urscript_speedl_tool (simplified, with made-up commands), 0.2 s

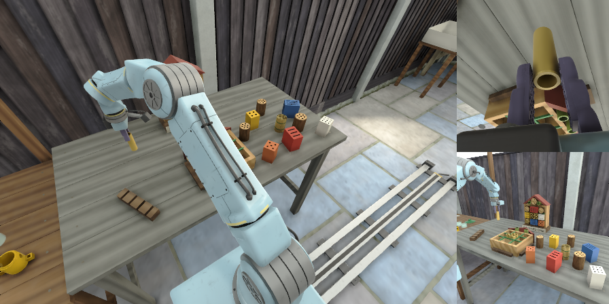R -362 538 564, -1 100 0, -29 0 96, 22. Base. Camera 716, 0 74 67, 100 0 0

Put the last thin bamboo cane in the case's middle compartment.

speedl(in_tool([-0.253, -0.067, -0.008, 0.00, 0.00, 0.00]), a=5)
rq_move(213)
set_base([0.000, 0.000, 0.00])
